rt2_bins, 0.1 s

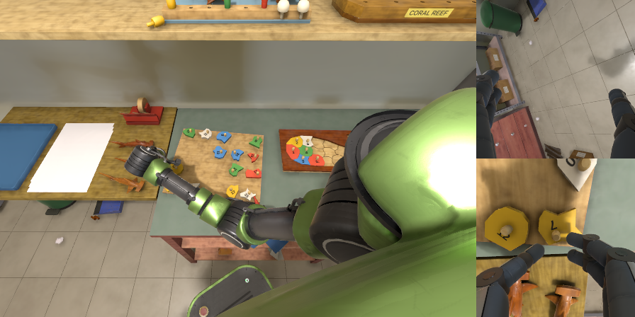R 601 -15 63, 0 0 -100, -87 49 0, 26, tips 0 -22 146, 12 21 147, -12 21 147. L 189 527 2, 59 14 -80, -72 -36 -60, 126, tips 0 75 145, 12 -74 147, -12 -74 147. Base. Head -32 56. Camera 93 -36 819, 47 -30 -83, -53 -85 0

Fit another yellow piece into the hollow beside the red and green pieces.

0 128 128 126 128 128 128 205 128 130 128 128 126 128 128 126 128 128 128 128 128 128 128 0 128 128 128 128 128 128 128 128 128 128 128 128 128 128
